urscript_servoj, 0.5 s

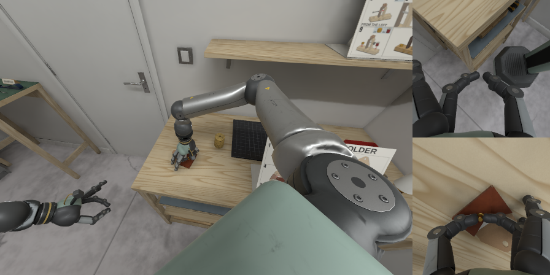R joints 89 39 -107 98 -72 -2 63, 518 -208 10, -1 1 -100, 6 100 1, 6, tips 0 -14 129, 23 81 144, 0 10 130, -23 82 143. L joints 50 56 -56 100 -72 13 120, 482 183 48, -6 -63 -77, -99 11 -1, 5, tips 0 12 145, 23 -102 129, 0 -10 146, -23 -103 129. Torso joints 726. Base. Head -35 47. Camera 119 -45 633, 56 -39 -73, -57 -82 0
servoj([1.5572, 0.6734, -1.8718, 1.7083, -1.2594, -0.0395, 1.0917]) # right
rq_move(243) # right
set_thumb([0.000, -0.014, 0.129]) # right
set_index([0.023, 0.081, 0.144]) # right
set_middle([0.000, 0.010, 0.130]) # right
set_ring([-0.023, 0.082, 0.143]) # right
servoj([0.8738, 0.9839, -0.9841, 1.7401, -1.2616, 0.2334, 2.0887]) # left
rq_move(245) # left
set_thumb([0.000, 0.012, 0.145]) # left
set_index([0.023, -0.102, 0.129]) # left
set_middle([0.000, -0.010, 0.146]) # left
set_ring([-0.023, -0.103, 0.129]) # left
set_torso([0.726])
set_base([0.000, 0.000, 0.0000])
set_head([-0.6119, 0.8202])

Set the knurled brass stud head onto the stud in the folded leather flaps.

servoj([1.5708, 0.6688, -1.8870, 1.7115, -1.2603, -0.0386, 1.1692]) # right
rq_move(228) # right
set_thumb([0.000, -0.018, 0.129]) # right
set_index([0.023, 0.080, 0.144]) # right
set_middle([0.000, 0.014, 0.130]) # right
set_ring([-0.023, 0.081, 0.143]) # right
servoj([0.8796, 0.9859, -0.9804, 1.7464, -1.2680, 0.2367, 2.0965]) # left
set_index([0.023, -0.103, 0.130]) # left
set_middle([0.000, -0.010, 0.147]) # left
set_torso([0.722])
set_base([0.000, 0.000, 0.0003])
